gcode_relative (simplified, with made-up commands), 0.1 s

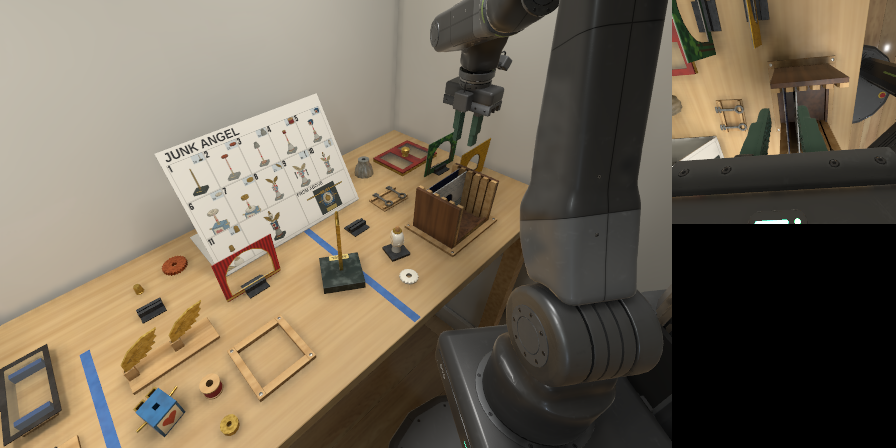R 19 -501 1054, 0 0 -100, -59 81 0, 28. Base. Camera 339 221 1454, -1 -76 -65, -100 7 -7

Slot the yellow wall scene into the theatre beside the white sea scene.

G91 G1 X-13.5 Y-17.5 Z-3.1
